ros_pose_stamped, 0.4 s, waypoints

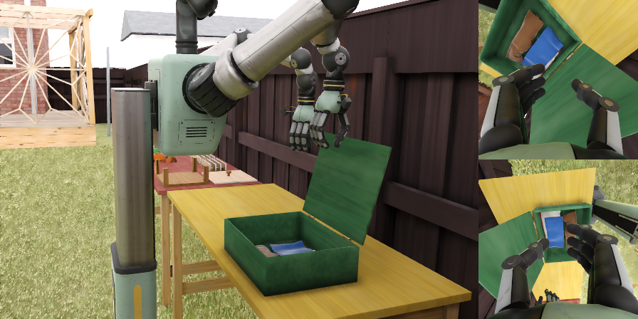R 434 -177 456, -3 0 -100, -100 0 3, 28, tips 0 -24 145, 23 22 146, 0 22 146, -23 22 146. L 512 134 397, -2 0 -100, 79 62 -2, 42, tips 0 31 145, 23 -29 146, 0 -29 146, -23 -29 147. Base. Camera -236 -1306 634, 32 93 -18, 94 -33 1
right_pose: {position: {x: 0.4342, y: -0.1771, z: 0.4564}, orientation: {x: 0.706, y: -0.708, z: -0.010, w: 0.011}}
right_gripper: {position: 0.0284}
right_thumb: {thumb_x: 0.0000, thumb_y: -0.0238, thumb_z: 0.1450}
right_index: {index_x: 0.0230, index_y: 0.0219, index_z: 0.1463}
right_middle: {middle_x: 0.0000, middle_y: 0.0223, middle_z: 0.1463}
right_ring: {ring_x: -0.0230, ring_y: 0.0220, ring_z: 0.1464}
left_pose: {position: {x: 0.5119, y: 0.1336, z: 0.3973}, orientation: {x: -0.438, y: -0.899, z: 0.006, w: 0.009}}
left_gripper: {position: 0.0418}
left_thumb: {thumb_x: 0.0000, thumb_y: 0.0306, thumb_z: 0.1446}
left_index: {index_x: 0.0230, index_y: -0.0295, index_z: 0.1464}
left_middle: {middle_x: 0.0000, middle_y: -0.0289, middle_z: 0.1462}
left_ring: {ring_x: -0.0230, ring_y: -0.0291, ring_z: 0.1465}
base: {forward: 0.0000, left: 0.0000, turn_left: 0.000}

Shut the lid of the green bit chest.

right_pose: {position: {x: 0.4417, y: -0.0917, z: 0.4799}, orientation: {x: 0.705, y: -0.708, z: -0.022, w: 0.024}}
right_gripper: {position: 0.0286}
right_thumb: {thumb_x: 0.0000, thumb_y: -0.0232, thumb_z: 0.1452}
right_index: {index_x: 0.0230, index_y: 0.0215, index_z: 0.1462}
right_middle: {middle_x: 0.0000, middle_y: 0.0218, middle_z: 0.1467}
right_ring: {ring_x: -0.0230, ring_y: 0.0218, ring_z: 0.1464}
left_pose: {position: {x: 0.5838, y: 0.1624, z: 0.4781}, orientation: {x: -0.637, y: -0.770, z: 0.016, w: 0.017}}
left_gripper: {position: 0.0420}
left_thumb: {thumb_x: 0.0000, thumb_y: 0.0308, thumb_z: 0.1446}
left_index: {index_x: 0.0230, index_y: -0.0292, index_z: 0.1459}
left_middle: {middle_x: 0.0000, middle_y: -0.0290, middle_z: 0.1461}
left_ring: {ring_x: -0.0230, ring_y: -0.0295, ring_z: 0.1465}
base: {forward: 0.0001, left: 0.0001, turn_left: 0.000}
